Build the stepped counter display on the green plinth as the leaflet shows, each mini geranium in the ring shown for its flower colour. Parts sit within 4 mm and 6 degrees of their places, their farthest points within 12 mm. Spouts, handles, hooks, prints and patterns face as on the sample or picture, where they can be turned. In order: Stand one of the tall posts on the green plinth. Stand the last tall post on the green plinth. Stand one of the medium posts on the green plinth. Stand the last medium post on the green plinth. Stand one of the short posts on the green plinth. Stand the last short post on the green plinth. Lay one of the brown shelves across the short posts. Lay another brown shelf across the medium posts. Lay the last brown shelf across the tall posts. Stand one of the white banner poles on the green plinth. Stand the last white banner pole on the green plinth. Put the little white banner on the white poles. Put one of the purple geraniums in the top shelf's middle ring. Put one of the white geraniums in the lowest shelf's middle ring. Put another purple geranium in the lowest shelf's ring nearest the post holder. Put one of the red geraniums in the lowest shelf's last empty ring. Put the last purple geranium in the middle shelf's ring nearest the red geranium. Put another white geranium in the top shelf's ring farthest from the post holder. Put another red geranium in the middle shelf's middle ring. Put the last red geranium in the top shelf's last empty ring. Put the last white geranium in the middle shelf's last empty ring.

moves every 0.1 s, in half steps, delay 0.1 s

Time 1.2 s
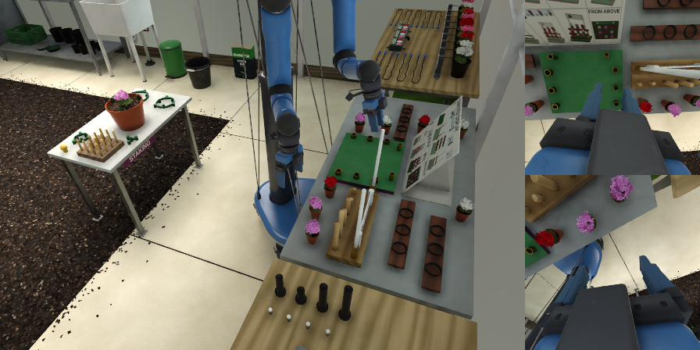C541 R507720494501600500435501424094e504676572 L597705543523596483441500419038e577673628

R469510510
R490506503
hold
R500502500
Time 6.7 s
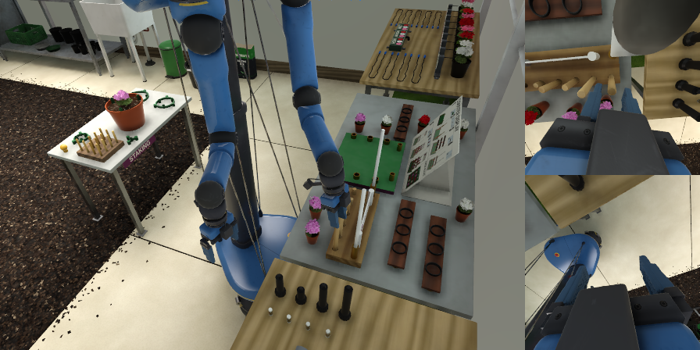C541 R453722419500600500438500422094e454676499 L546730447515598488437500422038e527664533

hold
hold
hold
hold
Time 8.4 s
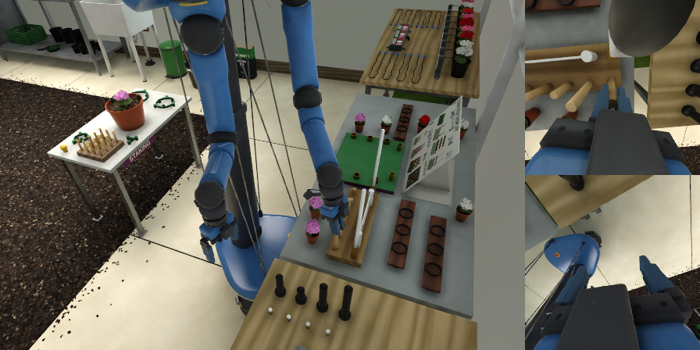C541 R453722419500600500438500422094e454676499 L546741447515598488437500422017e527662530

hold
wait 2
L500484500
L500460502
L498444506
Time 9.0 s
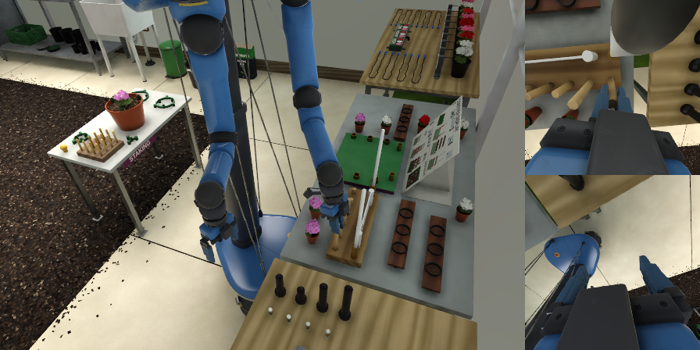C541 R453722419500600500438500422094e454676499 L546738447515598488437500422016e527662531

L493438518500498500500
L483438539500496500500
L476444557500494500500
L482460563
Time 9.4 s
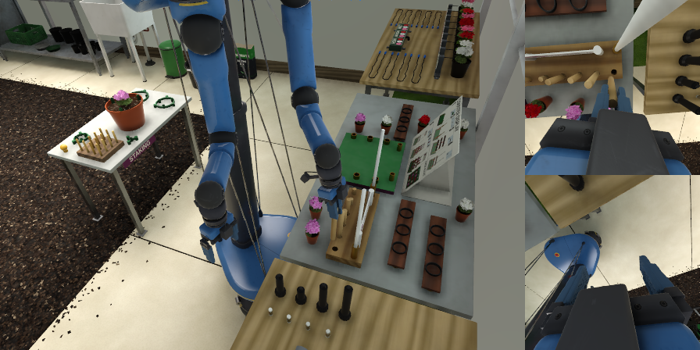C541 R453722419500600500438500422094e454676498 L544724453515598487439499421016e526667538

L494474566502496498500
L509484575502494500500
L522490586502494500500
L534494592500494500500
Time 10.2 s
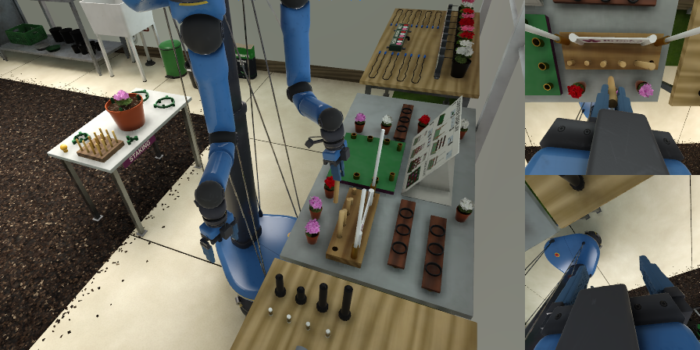C541 R453722420500600500438500422094e454676498 L553717490516598489446500416016e523676570

L552510588500494500500
L554510588500494500500
L558510588502492498500
L561512584502492498500
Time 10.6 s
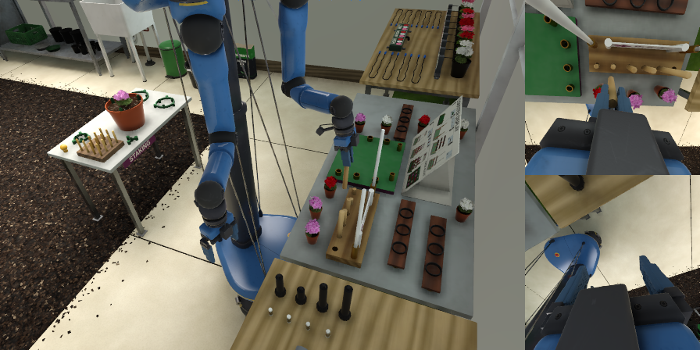C541 R453722419500600500438500422094e454676498 L565718510516598490450499414016e518676584

L563512580500494498500
L567514577500494498500
L570516569502494498500
L569518549502494500500
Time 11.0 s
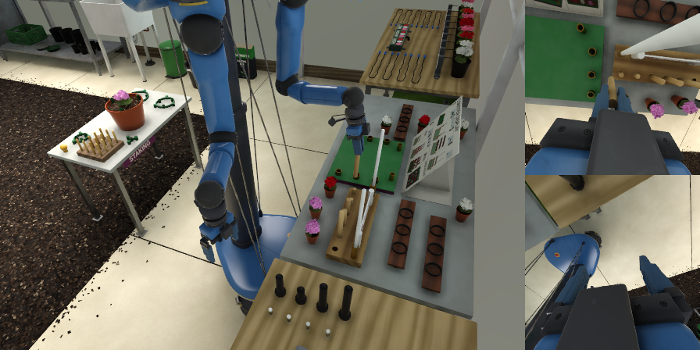C541 R453722420500600500438500422094e454676499 L580721528517598491454499411016e512675588

L568520531500494500500
L573524515500494498500
L576528505502494498500
L558530500
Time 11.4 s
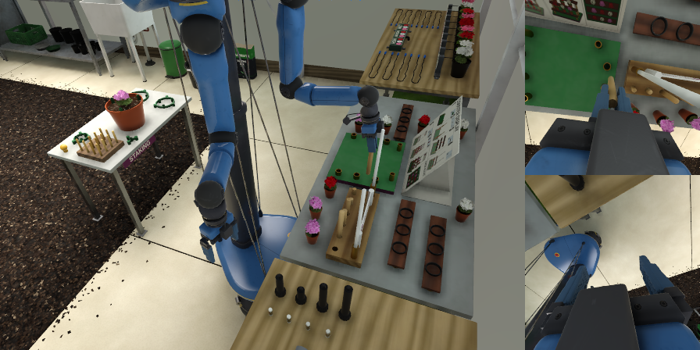C541 R453722419500600500438500422094e454676499 L595725534518598492458500409016e516676582

L536530500500498500500
L516518501
L504506500
hold
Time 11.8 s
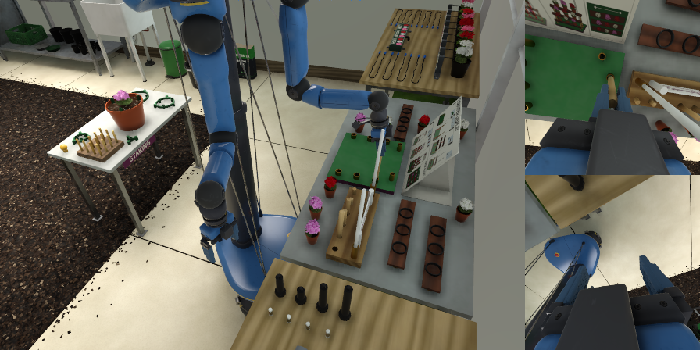C541 R453722419500600500438500422094e454676499 L602730534518598492459500409016e522676578

hold
L500514502
L500526504
L500530502
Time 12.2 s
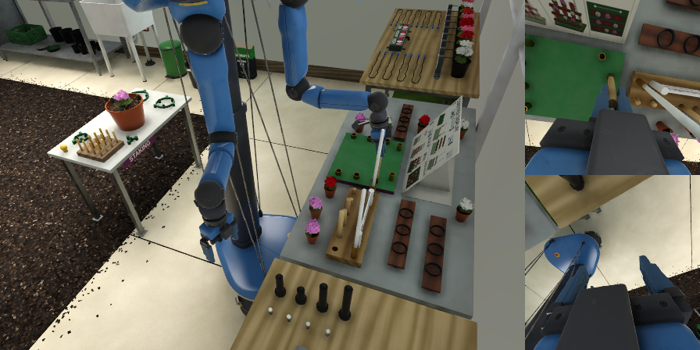C541 R453722419500600500438500422094e454676499 L602732534518598492459500409016e522676578

L498532500
L498532500
L498536502
L500528502
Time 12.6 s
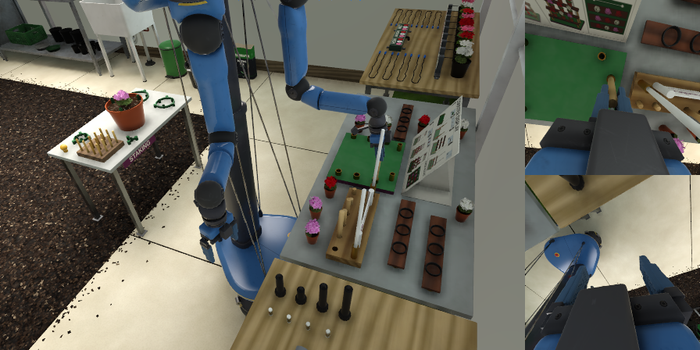C541 R453722420500600500438500422094e454676499 L602737534518598492459500409016e522676578

hold
hold
L498510500
L498504500500498502517
hold
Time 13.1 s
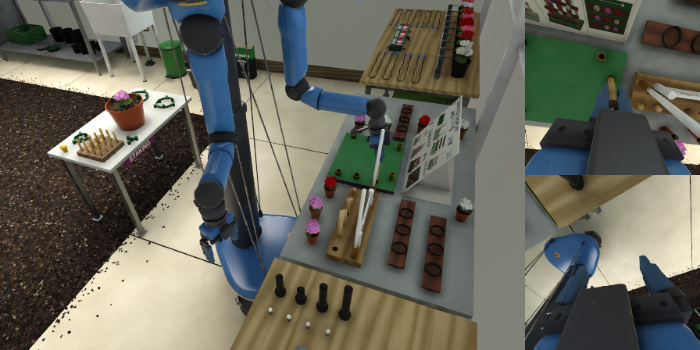C541 R453722420500600500438500422094e453676499 L602738534519598492459500409016e522676578

hold
hold
hold
hold
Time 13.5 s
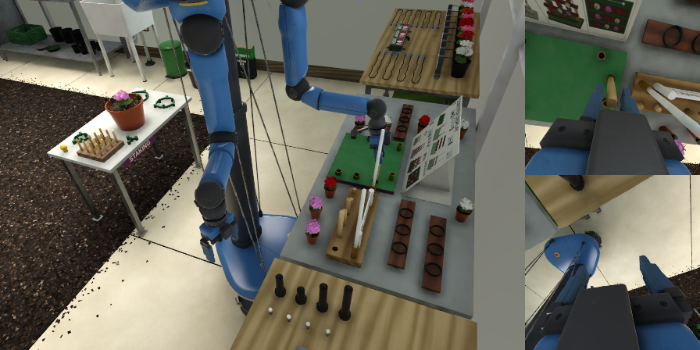C541 R453722419500600500438500422094e454676499 L602738534518598492460500408033e522676578

L500498500
L500482500
L500462502
L496446502500502500500
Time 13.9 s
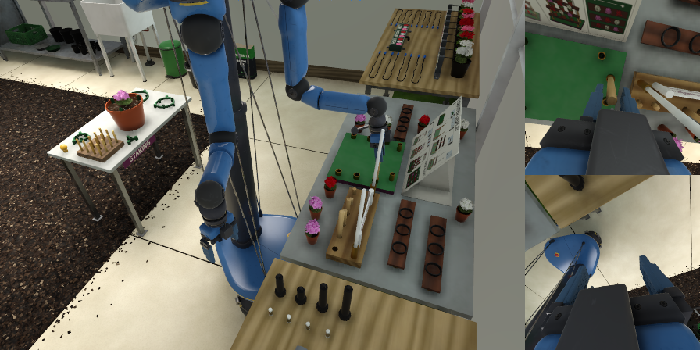C541 R453722419500600500438500422094e454676499 L602735534518598492460500408033e522676578

L488440501502502500504
L466444502502502502500
L446454500502504504500
L438468492
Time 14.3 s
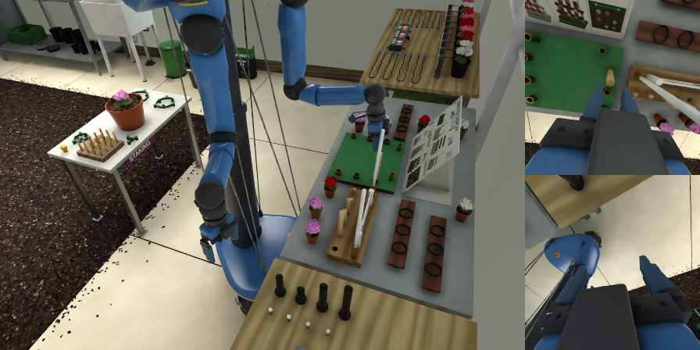C541 R453722419500600500438500422094e454676499 L597722535517598493458500409033e520676579

L437480480502502504500
L437490458502504504500
L440498438502504504500
L443504422502502506500
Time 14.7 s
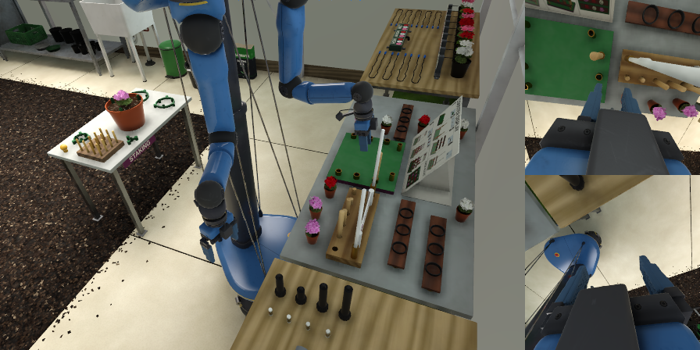C541 R453722420500600500438500422094e454676499 L582717528515599494456501410037e515676583

L448508412502500506500
L454512409502500506500
L456514409502502506500
L456514407502500506500
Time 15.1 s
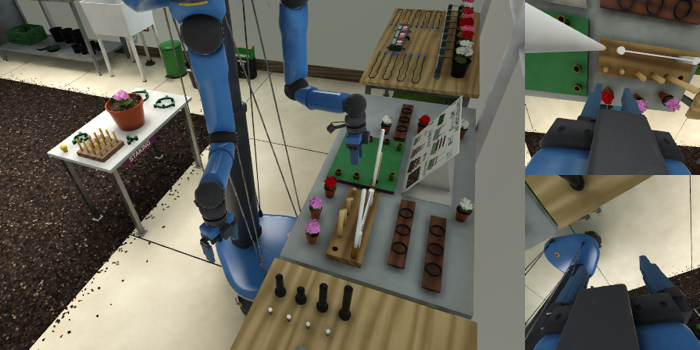C541 R453722419500600500438500422094e454676499 L571719509511599496455501410037e521676579

L458516407502498506500
L462516405502498506500
L464518405502498506500
L464520405501498508500
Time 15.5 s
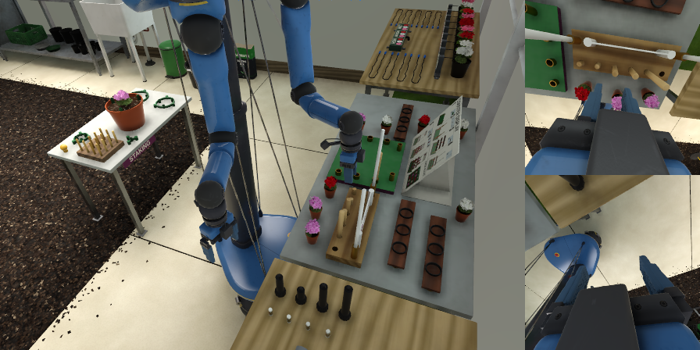C541 R453722419500600500438500422094e454676499 L562722488507600498456501410037e527675565

L464520407501498508500
L466522412500496506500
L469524420500496506500
L476524440
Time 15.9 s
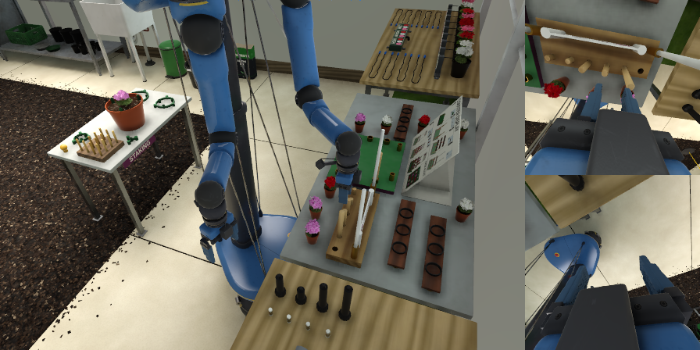C541 R453722419500600500438500422094e454676499 L554726469502600500459501409037e530670547

L486522463500498502500
L495514484500498502500
hold
hold
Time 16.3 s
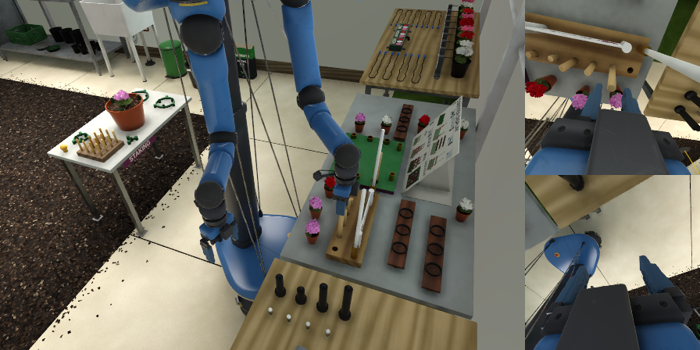C541 R453722419500600500438500422094e454676499 L551730461500600500460500408037e531666538

hold
hold
L500516500
L500530500
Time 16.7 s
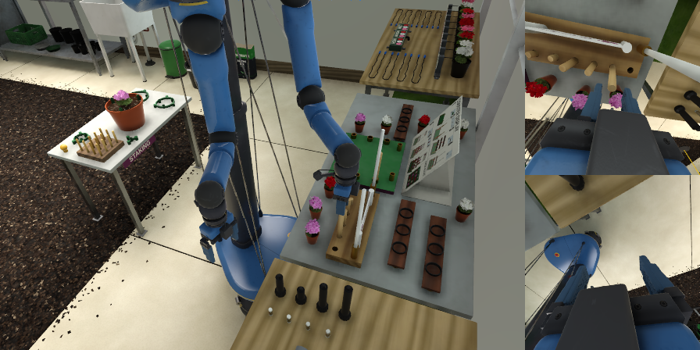C541 R453722419500600500438500422094e454676499 L551730461500600500460500408037e531666539

L500540500
L500544502500500500462
L500540502
L500532502
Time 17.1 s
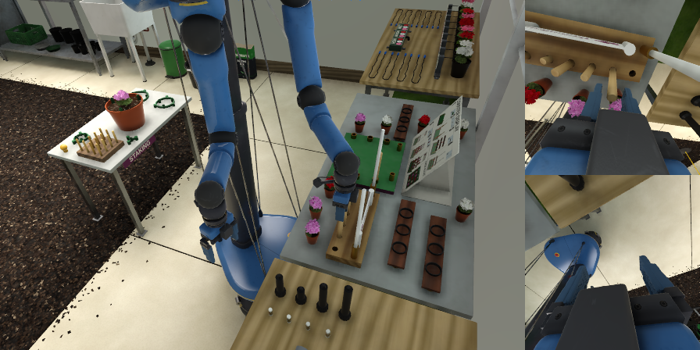C541 R453722419500600500438500422094e454676499 L551739462500600500460500408036e531666538

L498518500
hold
hold
hold
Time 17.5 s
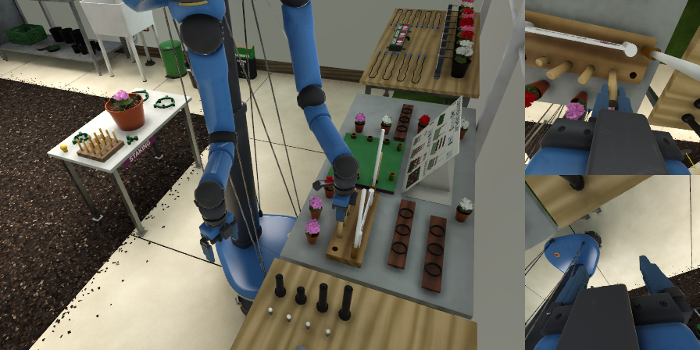C541 R453722420500600500438500422094e454676499 L551741462500600500460500408017e532665537

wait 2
L500484502
L500462504
L497446510
L492442524
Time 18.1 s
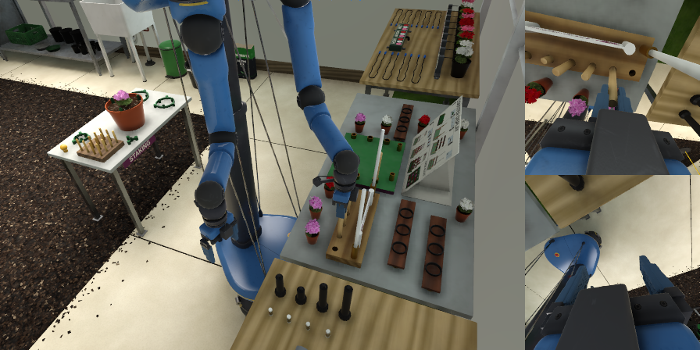C541 R453722419500600500438500422094e454676499 L551735462500600500460500408017e531666538

L483452547
L478468567
L485482573
L499492574
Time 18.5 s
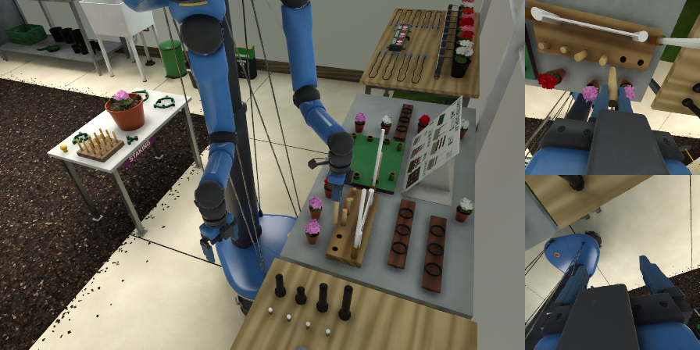C541 R453722419500600500438500422094e454676498 L548725473500600500460500408017e528671549

L517496581
L532496590
L544496595
L552498596
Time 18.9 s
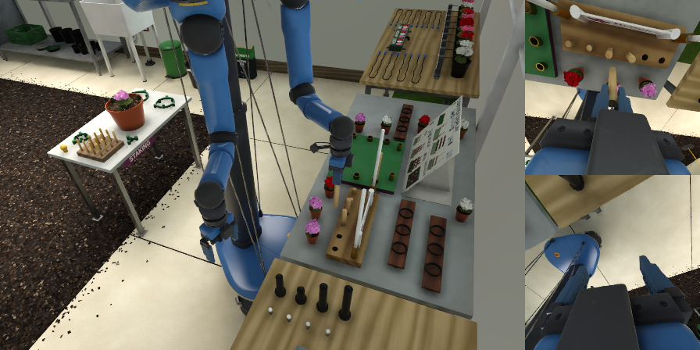C541 R453722419500600500438500422094e454676498 L553723492500600500460500408017e525675565

L554498596
L556498594
L560500590
L562502588
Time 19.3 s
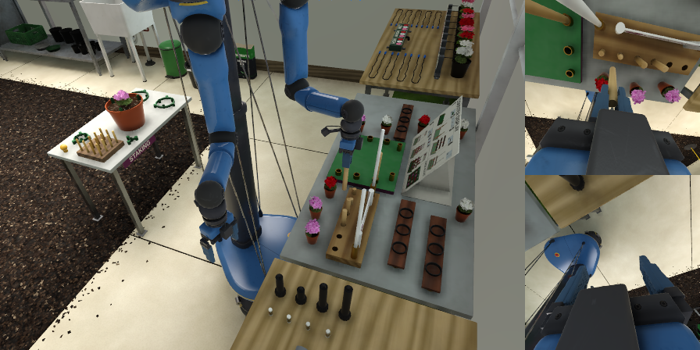C541 R453722420500600500438500422094e454676498 L565722513499600500460499408017e521676578

L564500588
L564500590
L564502590
L564502588
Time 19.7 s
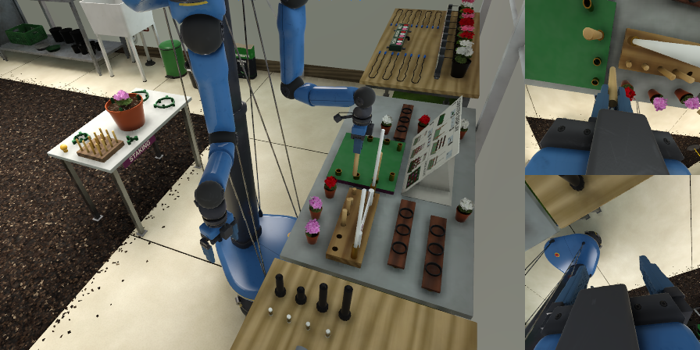C541 R453722419500600500438500422094e454676499 L579722533499600499460499408017e517676582

L566500589
L568502589
L568502587
L568502587
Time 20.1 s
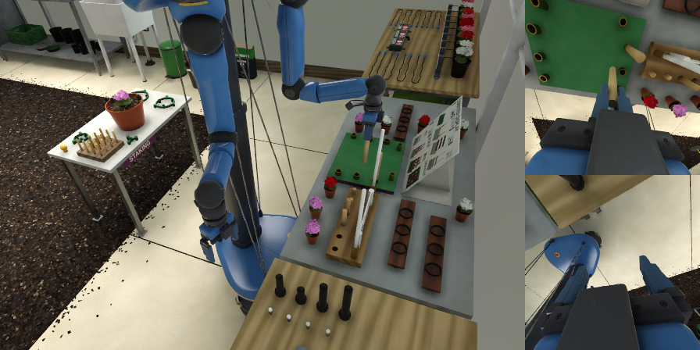C541 R453722419500600500438500422094e454676499 L593722553499600499460499408017e518676580

L566502589
L568502591
L568504589
L568504589
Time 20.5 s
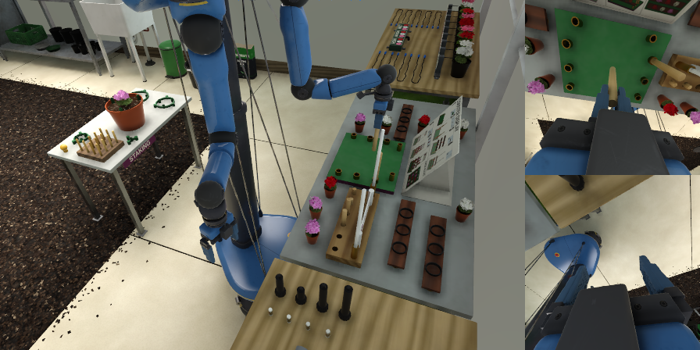C541 R453722419500600500438500422094e454676498 L607722572499600500460499408017e527676578

L570506589
L568510587
L567518583
L559526574
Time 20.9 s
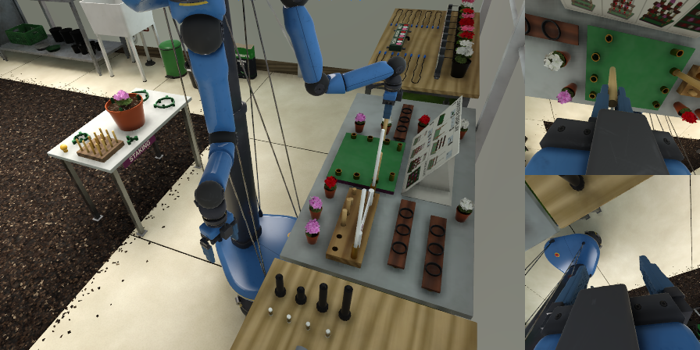C541 R453722419500600500438500422094e454676499 L622723591499600500460499408017e542674581

L543534551
L524534528
L511522513
hold
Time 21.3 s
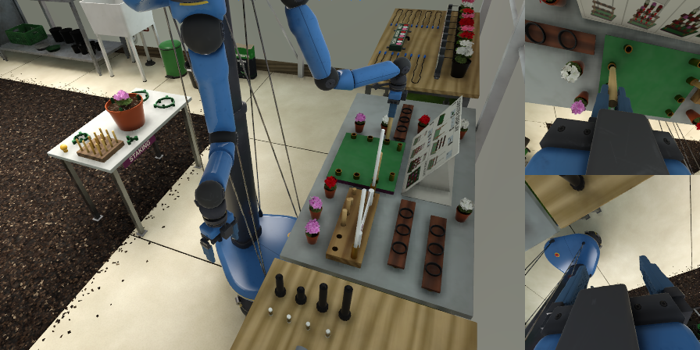C541 R453722420500600500438500422094e454676498 L630730601499600500460500408017e551671585

hold
hold
L502514498
L502526498
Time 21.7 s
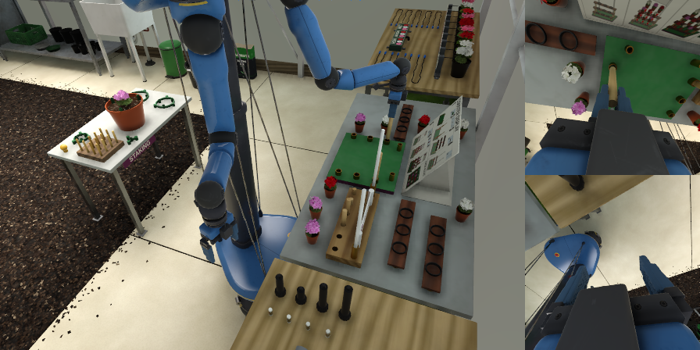C541 R453722419500600500438500422094e454676499 L630730601500600500460500408017e552671585

L500532500
L500532500
L500532500
L500534500
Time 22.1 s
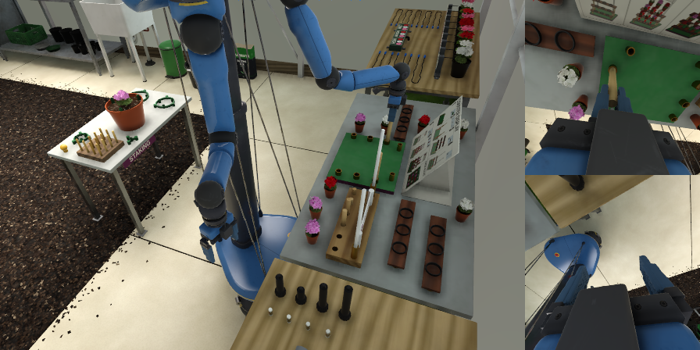C541 R453722419500600500438500422094e454676499 L630736601500600500460500408017e552670585

L500526500
L500518500
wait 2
L500512500
L500506500500500502517
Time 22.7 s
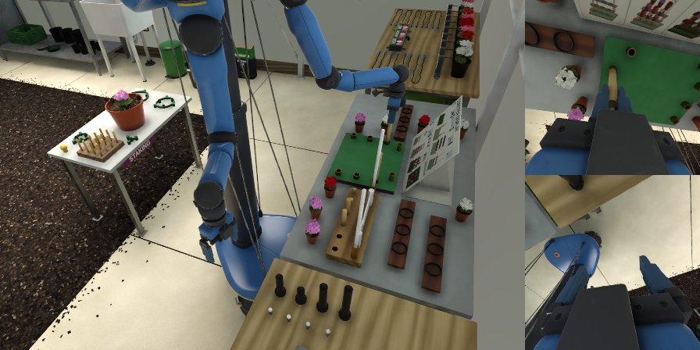C541 R453722419500600500438500422094e454676499 L630738601500600500460500408017e553670585

L500504500
hold
hold
hold
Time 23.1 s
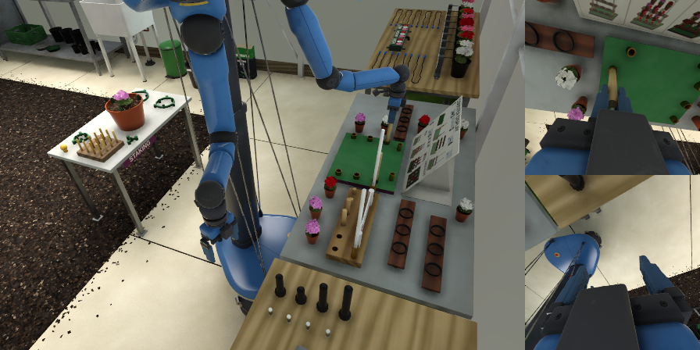C541 R453722419500600500438500422094e454676499 L630738601499600500460500408025e553670585

hold
L500498500
L500482500
L500462500
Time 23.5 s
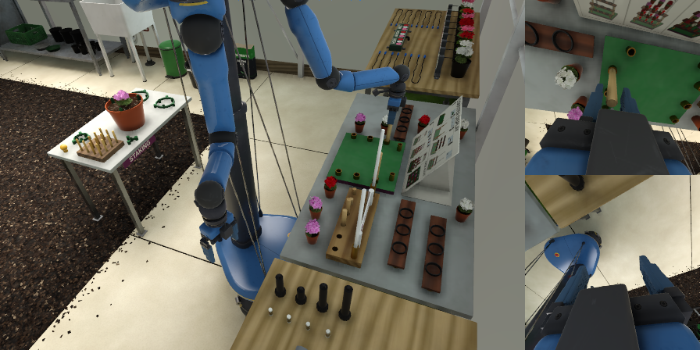C541 R453722419500600500438500422094e454676499 L630737601499600500460500408034e553670585

L498448498
L493444491500500500504
L482454473
L469468452
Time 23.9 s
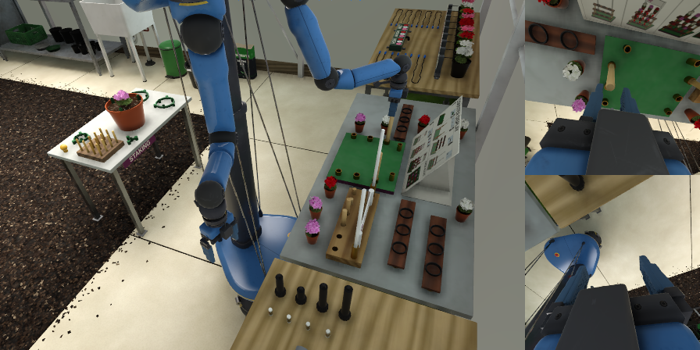C541 R453722419500600500438500422094e454676499 L629725600500600501460500408034e551671585

L454480433
L445490420
L442498414
L442502414498500500500
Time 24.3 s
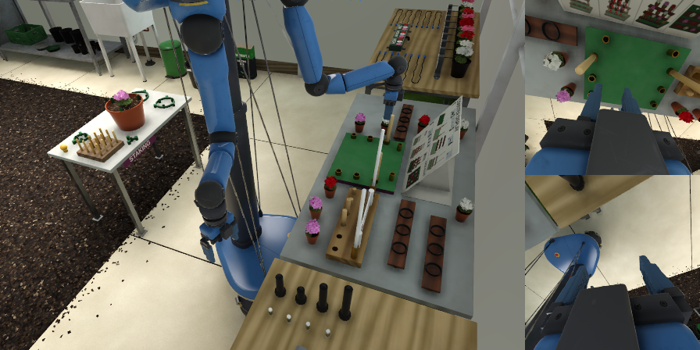C541 R453722419500600500438500422094e454676499 L619721584500600501460501408038e541674580

L440506414
L437510416
L437512418
L437514418
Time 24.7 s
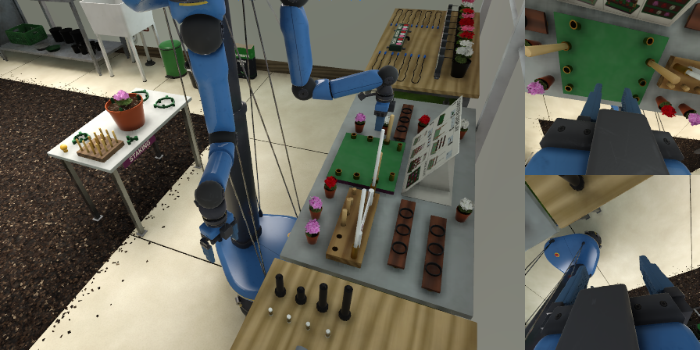C541 R453722419500600500438500422094e454676499 L605721565500600501460501408038e528676578

L435516418
L435518420498502500500
L437520418
L440520414
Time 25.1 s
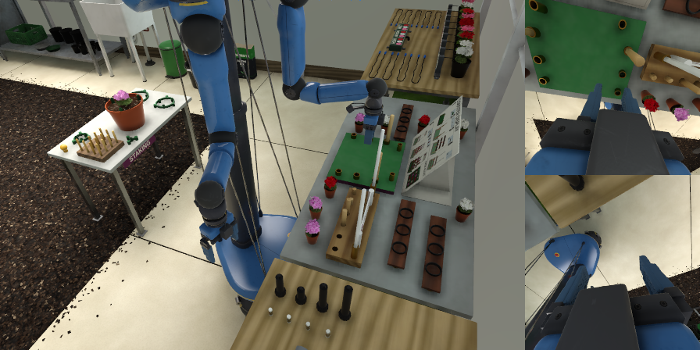C541 R453722419500600500438500422094e454676499 L590724547501600500459501409038e519676580

L446520412
L450520410
L452518407
L456518405
